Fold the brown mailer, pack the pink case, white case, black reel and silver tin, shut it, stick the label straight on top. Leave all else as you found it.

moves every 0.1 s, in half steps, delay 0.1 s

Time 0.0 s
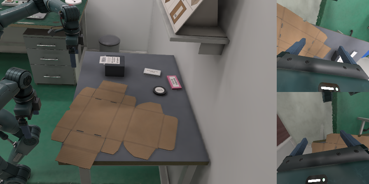C539 R415671403500600500489500599110e388626334 L439647487500600499488501599110e393604545

hold
R500494500 L500494500
R500482500e500482500 L500482500e500482500
R500464500e500464500 L500464500e500464500
R500452500e500454500 L500452500e500454500
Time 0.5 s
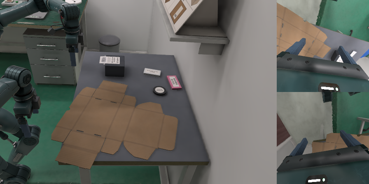C539 R415668403500600500489501599110e388625334 L439644487500600499488501599110e393603545

R500448500e500454500 L500448500e500452498
R500452500e500456500 L500452500e500456498
R500458500e500460500 L500460500e500460500
R500462500e500460500 L500462500e500460500
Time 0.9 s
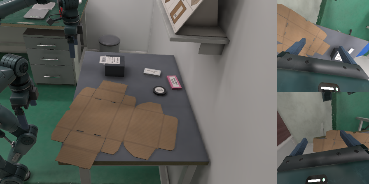C539 R415658403500600500489500599110e388615334 L439634487500600499488501599110e392593545

R500466500e500462500 L500466500e500462502
R500480500e500470500 L500478500e500472502
hold
hold
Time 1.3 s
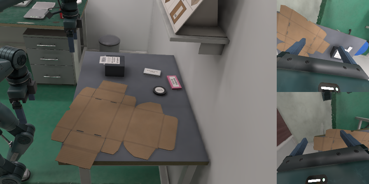C539 R415652403500600500489500599110e388607334 L439628487500600499488501599110e393585545

hold
hold
R500498500
B503497498
B510491494
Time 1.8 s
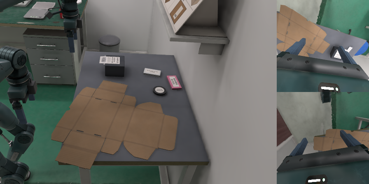C539 R415652403500600500489501599110e388607334 L439628487500600499488501599110e393585545

B519483489
B527475484
B532470481
B533469480
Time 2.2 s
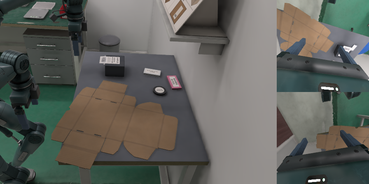C539 R421652395501600499492501600110e392607326 L448628478501600499491501600110e403585538

B531472482
B525477485
B517485490
hold
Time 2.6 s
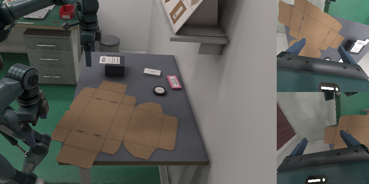C539 R432652378500600500497500600110e399607312 L464628461500600500496500600110e422585522

hold
hold
hold
hold
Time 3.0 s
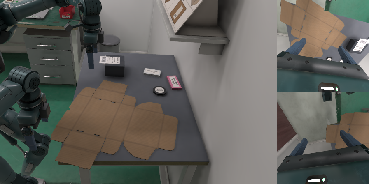C539 R433652377500600500498500600110e400607311 L465628459500600499497501600110e424585521

hold
hold
R541518518498500498460 L527536517502500492460
R582536536498500498460 L554574531503502484460
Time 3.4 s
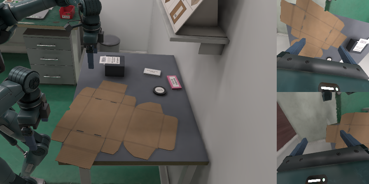C539 R433652377500600499498501600110e400607311 L465628459500600499497501600110e424585521

R600546547496500498460 L568594541505502482460
R598544547496500496460 L566590541505502480460
R596542545496500496460 L562586539505500478460
R598544545496500496460 L564588539505500480460
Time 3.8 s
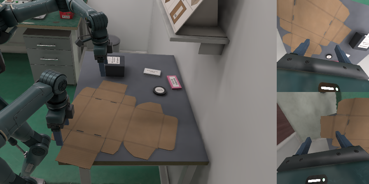C539 R452661385502600497498503600078e414610322 L477645466513599503498498600080e425593524

R600546547498500496460 L568590539505502480460
R602546543498498496460 L568590535505502480460
R602548535496498494460 L569586529505502478460
R601554527496500494460 L575584520505502478460
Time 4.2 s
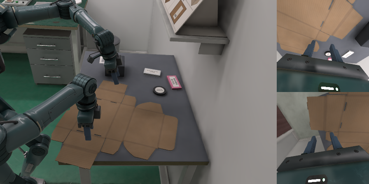C539 R470669393503600494498506600046e426614338 L490662473525597506498494600049e425603525

R601558515498500496467 L582582508503502480465
R598560503498500496500 L586576498503502480500
R582556494496500496500 L576562490503500482500
R564544491 L559544487503500486500
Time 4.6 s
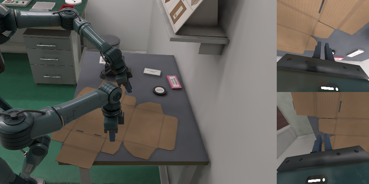C539 R493682398505599491498509600006e433619355 L508682477541591509498491600008e429613518

R536524492 L534522490
R514508495500500496500 L512506495502500496500
L502498498500500498500
R500500500
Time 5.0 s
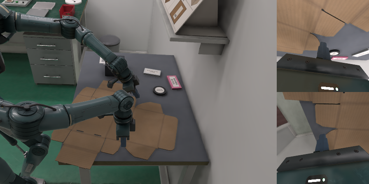C539 R502688396506599490498510599000e434621364 L516688476546588511497489599000e431618510

hold
hold
hold
R498522496 L508516504
R498544490 L516534509
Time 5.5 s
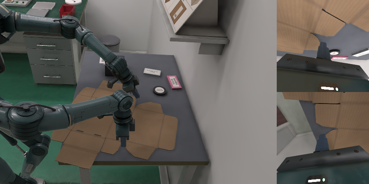C539 R501688396507599490498511599000e434622364 L516688476547588510498490599000e431618510

R500548490 L518538507
R502532496 L516526503
R500520500 L510518502
R500514500 L504512502
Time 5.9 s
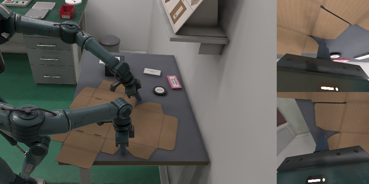C539 R501695395507599490498511599000e434625364 L519694477546588510498490599000e431623505

R500508500 L500508500
hold
hold
R498506500 L478504501
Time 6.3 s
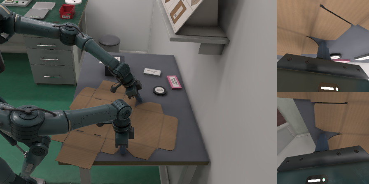C539 R501697395507599490498511599000e434626365 L520695477547588510497489599000e431624504

R496504500 L456504504
R492504500 L442504507
R490504500 L440504507
R490504500 L440504507
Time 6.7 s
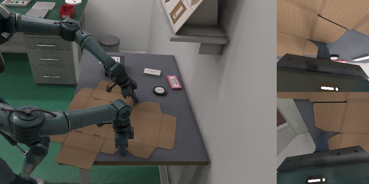C539 R501697395508599490498510599000e433626364 L515695478547587510497490599000e429621512

R490504500 L442504507e488482541
R490504500 L442504507
R490504498 L446504507
L464504504
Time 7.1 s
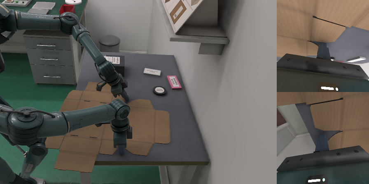C539 R500697395508599490498510599000e433626362 L502695479548587510497490599000e427618522

hold
R496504500 L496504500
hold
B499500500
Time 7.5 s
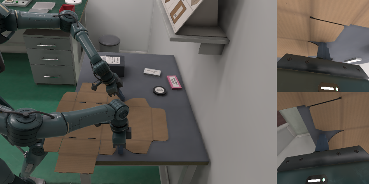C539 R499697395508599490498510599000e433626362 L497695479547587510497490599000e425617525

B493495502
B484487505
B475478508
B471475510
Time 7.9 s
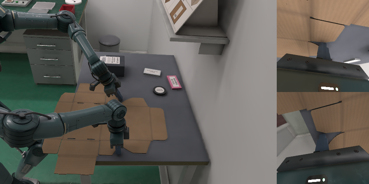C539 R497697394508599490497510599000e431626360 L495695479547587511496490599000e422617523

B474477509
B482485506
hold
hold
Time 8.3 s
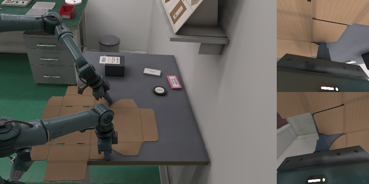C539 R487697388508599490495510599000e422626352 L482695472547587512494489599000e409617515

hold
hold
hold
R502476504506524506540 L490468498492488504500
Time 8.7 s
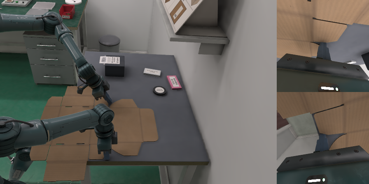C539 R486697387507599490495511599000e422626352 L482695472546588512495490599000e409617515

R500452508515548511540 L474438495485476511500
R489444521519560513540 L447442489475462515500
R472460533519560513540 L419474484469452520500
R464478544517560515540 L407496480467448522500
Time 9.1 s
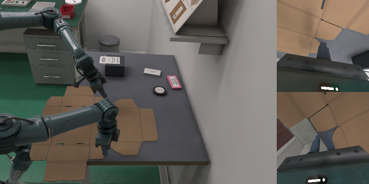C539 R485690390499600497522503598021e423623353 L476687471539592509479499598000e408613519

R460492548517560515540 L405502481467448522500
R456498548517560515537 L405504481467448522500
R456500548519560513500 L405504481467448522500
R458500548519560513500 L405504481465448522500
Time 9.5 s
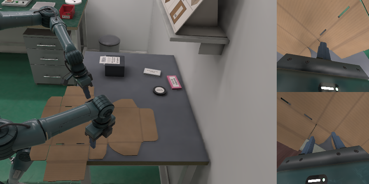C539 R476687401491599514566496575061e422625349 L454686466521598495440517578000e402615528

R458502548519560515500 L405502483465448522500e454512546
R458508546517560515500 L405502483467448522500e450510546
R458520544517560515500 L403504481467448522500e446514545
R462532540519560515500 L403504481465448522500
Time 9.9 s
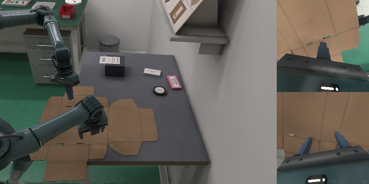C539 R467688410491595531592495540076e419630343 L433687462512597477413521544000e392618537

R468538534517556513500 L405504481465448522500
R481532521510536508500 L407502480467448522500
R494526508 L407506480467448522500
R500524500 L417522476465448522500
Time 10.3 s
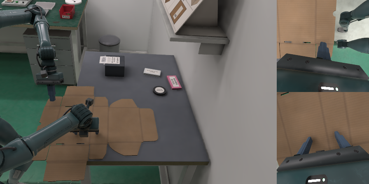C539 R462694416497591542600500509076e414637338 L416688458510591460402515509000e378621546

R500524500 L433540471467446520500
R498524500 L463554472479444513500
L489560475488442505500e477572485
L507548480494452500500
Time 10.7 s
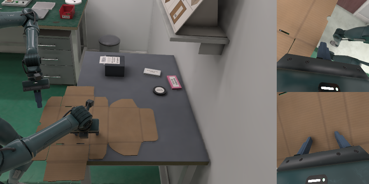C539 R462696416497590543600499508076e414638338 L401697452521582446407500464000e367628550

L510526490498468498500
L512512495500482498500
L508508498498486498500
L508510498498486500500
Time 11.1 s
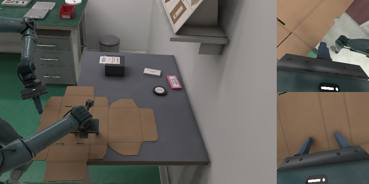C539 R462696416497590543600499508076e414638338 L403702450532581450416500446000e364639547

L508510496500486500500
L510510496500486498500
L508508494498488498500e485528489
L508508492498488498500e465544486
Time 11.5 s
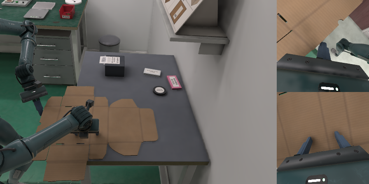C539 R462696416497590543600499508076e414638338 L404704449538580453422500437000e364643545

L508508492498488500500e443562477
L507506488498488498500e418578464
L510508496498486498500e398582451
L512494507500488500500e426554462
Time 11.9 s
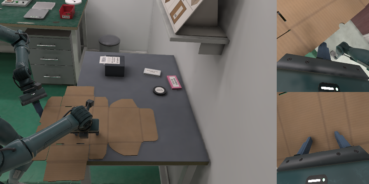C539 R462696416497590543600500508076e414638338 L405705447543579455428500431000e352655540

L516470509502494502500e479520485
L524450503
L528442499
L528438497
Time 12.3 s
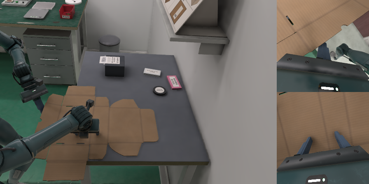C539 R462696417498590543600499507076e414638338 L407699448544579458432500427000e345662535

L528438497
L534444498
L546454500
L558470501
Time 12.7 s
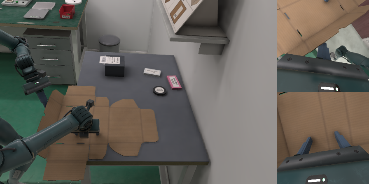C539 R462696417497590543600500507076e414638338 L414688448544579458432500427000e352661535

L564484501e550490496
L568496501e548488496
L564506499
L554510493
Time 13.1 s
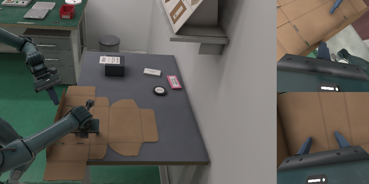C539 R462696417498590543600499507076e414638338 L426685449544579458432500427000e362660533

L546508492
L530506495
L516504497
hold
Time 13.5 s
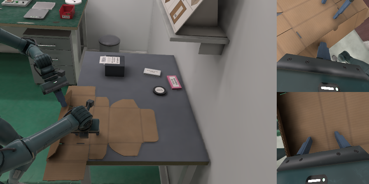C539 R462696417498590543600499507076e414638338 L433686448544579458431499427000e367661530

hold
L467494514
L433490527498504498510
L430500539490522492507
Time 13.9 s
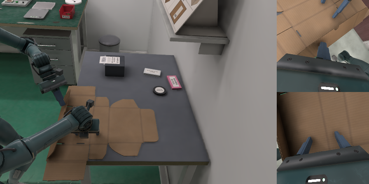C539 R462696417498590543600499507076e414638338 L431685448545579457431500427000e365660532

L450510542479540487500
L464512540477544485500
L472510535479538487500
L476510533479536489514
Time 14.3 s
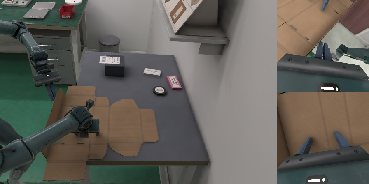C539 R462696417498590543600499507076e414638338 L419686456539570440417499445004e350644548

L487508531482532491500
L497504528482530493500e484492505
L497502524480530495500e484520493
L497500522478532495500e485536487
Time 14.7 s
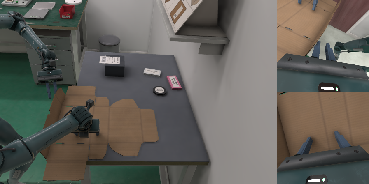C539 R462696417498590543600499507076e414638338 L415687463525557422405499469018e346635552

L497500522480532493500e493538484
L499500522480530493514e505534484
L523500515486522497500e525532483
L554500501494510498524
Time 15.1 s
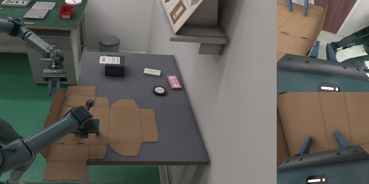C539 R462696417498590543600499507076e414638338 L414687468511545411401500488023e344642549

L565502479
L556502459500498500503
L539500442500498500500
L521502431500500500484
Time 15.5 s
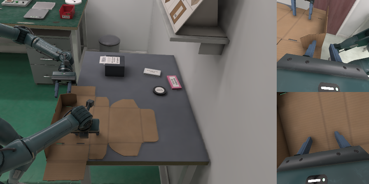C539 R462696417498590543600499507076e414638338 L425687464507542409400500492044e354650544

L505502432
L495500438500498500479
L492500454
L493500470500500500490
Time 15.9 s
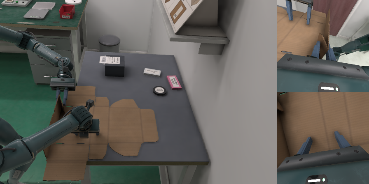C539 R462696417498590543600499507076e414638338 L427687450508542410400500492015e359655539

R496524498498498502500 L495502486
L498502492500500500514
L500500496
L502496502500502502525
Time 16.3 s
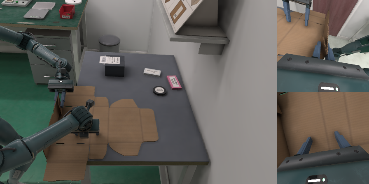C539 R462696417497590543600500508076e414638338 L426687447508542410400501491020e359655538

L500482506
L496466506500500500512
L496442500500500500500
R498522498498500500460 L502424494502500502495
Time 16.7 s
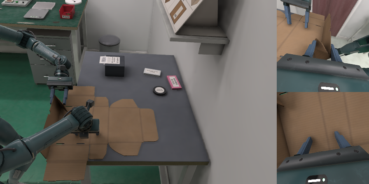C539 R462696417497590543600500508076e414638338 L425682448508542410400500492045e359654540

R500494490498500502460 L519440477524502503500
R505458480498500502460 L536472462554502505500
R513428473506512508460 L546500456572500505500
R512426465517532521460 L548518460580498504500
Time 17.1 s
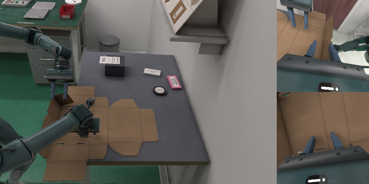C539 R463691414496590543600501507047e414636337 L430671442505563423400499493040e371648539

R514442455526544533460 L539538470584498506500
R519456445528548537466 L525554483584498506500
R521470435528548535500 L512566495572500503500
R521480431528548535500 L504570502554500501500
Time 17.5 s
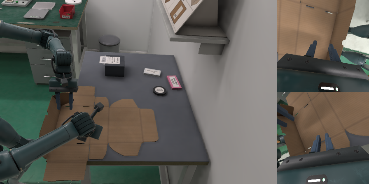C539 R466680406493581558596521481016e410634328 L436679437502594465400499492040e399641520

R523488429528548535500 L502566502532500502500
R525492429528550535500 L502554500
R527498431528550535500 L500540500502500500500
R531506434528548535500 L498530500
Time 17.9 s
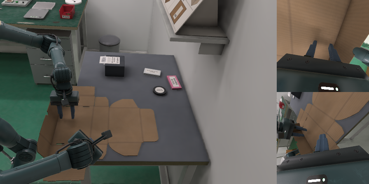C539 R471676389500565576572553455000e403636319 L437693437500600492400500492040e405641509

R533514442526542531500 L500522500
R530520458521536525500 L500518500
R521516477513524515500 L500512500
R510510492506510508500
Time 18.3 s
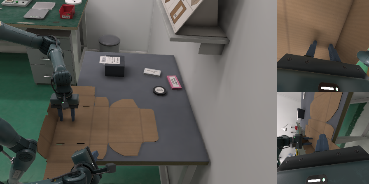C539 R477679378512552585544574448000e398640316 L437696437501600491400500492040e404643509

hold
hold
L500512500500500498500
L500512500501500486500
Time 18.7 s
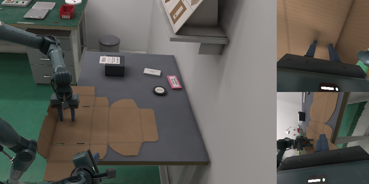C539 R477680378513551585542575449000e398641316 L437696437501600492400500492040e404643509

R500498500 L498514500501500470500
L498514500502500460500
L498514500502500456500
L498514500502500458500
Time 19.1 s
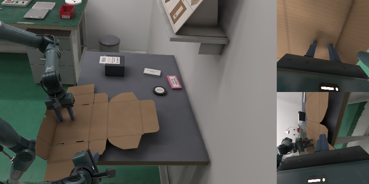C539 R477679378513551585542575449000e398640316 L437696437520598494402519492040e402644511

R502504504 L498514500500500462500
R509518528 L498512498501502478500
R515534553 L498512498500502494500
R515538563
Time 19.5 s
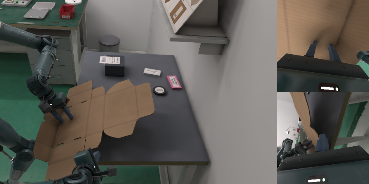C539 R478680380513551585542575449000e399641317 L437696437546589495411545493040e400646513

R509528556500500500512
R495498530508496502500
R484472505516492501523
R478458503520490501500
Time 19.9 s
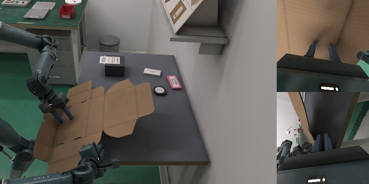C539 R479684390511548587542577453016e402644323 L437696437546589495411546493040e400646513

R476456509518492501519
R479458523516492501500
R482464535518492501519 L500512500
R488480549518490503500
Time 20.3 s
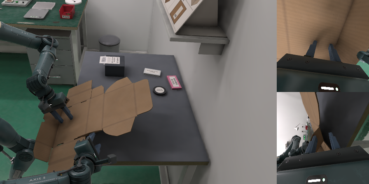C539 R474675394505536593544583465044e400645322 L437696437546589495411546493040e400646513

R495496556518492501517
R503510558516492501500
R507522554512494501500
R510526544508496502500
